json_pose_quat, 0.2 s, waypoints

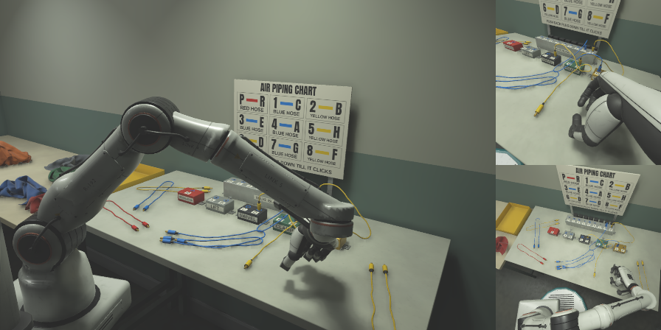R 333 -503 48, 12 44 -89, 98 -21 2, 10, tips 24 44 154, 25 89 157, 9 62 105, -14 57 94, -30 55 84. Base. Camera -546 -593 596, 93 22 -30, 23 -97 1
{"arm": {"position": [0.333, -0.503, 0.048], "rotation": [0.137, -0.755, -0.612, -0.188], "gripper": 0.010, "thumb": [0.024, 0.044, 0.154], "index": [0.025, 0.089, 0.157], "middle": [0.009, 0.062, 0.105], "ring": [-0.014, 0.057, 0.094], "little": [-0.030, 0.055, 0.084]}, "base": [0.000, 0.000, 0.000]}

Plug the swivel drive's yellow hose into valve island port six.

{"arm": {"position": [0.342, -0.486, 0.048], "rotation": [0.151, -0.684, -0.693, -0.170], "thumb": [0.023, 0.044, 0.154], "index": [0.024, 0.089, 0.157], "ring": [-0.014, 0.057, 0.093]}}
